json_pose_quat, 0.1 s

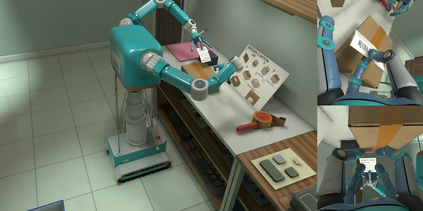R 466 -326 184, 7 74 -67, -66 54 52, 29, tips 0 -21 123, 21 0 123, 0 21 123, -21 0 123. L 493 -49 217, 2 -88 -47, 0 -47 88, 0, tips 0 4 123, 76 0 122, 0 -4 122, -75 0 122. Base. Camera -514 -1600 1112, 32 72 -61, 92 -39 2
{"right": {"position": [0.466, -0.326, 0.184], "rotation": [0.171, -0.312, 0.860, 0.366], "gripper": 0.029, "thumb": [0.000, -0.021, 0.123], "index": [0.021, 0.000, 0.123], "middle": [0.000, 0.021, 0.123], "ring": [-0.021, 0.000, 0.123]}, "left": {"position": [0.493, -0.049, 0.217], "rotation": [0.515, 0.857, 0.004, 0.007], "gripper": 0.000, "thumb": [0.000, 0.004, 0.123], "index": [0.076, 0.000, 0.122], "middle": [0.000, -0.004, 0.122], "ring": [-0.075, 0.000, 0.122]}, "base": [0.000, 0.000, 0.000]}

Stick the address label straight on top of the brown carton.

{"right": {"gripper": 0.030, "middle": [0.000, 0.022, 0.123], "ring": [-0.022, 0.000, 0.124]}, "left": {"position": [0.488, -0.055, 0.217], "rotation": [0.516, 0.856, -0.028, -0.012], "thumb": [0.000, -0.008, 0.114], "middle": [0.000, 0.012, 0.112]}}
